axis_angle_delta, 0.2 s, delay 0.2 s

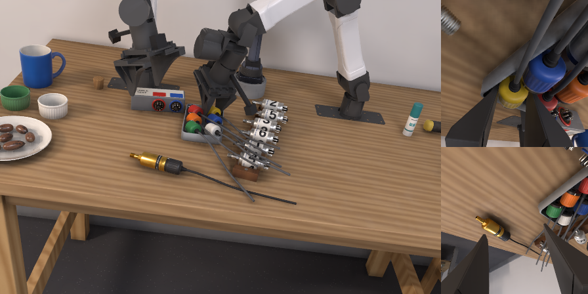R 312 -262 132, 21 31 -93, -80 60 3, 75. L 197 -100 20, -23 -32 -92, 56 -82 14, 37. Camera 1295 -109 637, -84 3 -55, -4 99 13

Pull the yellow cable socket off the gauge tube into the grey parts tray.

right position: 0.0 0.0 0.0
left position: 0.0 0.0 1.2; rotation: 0.93 0.36 -0.03 0.5
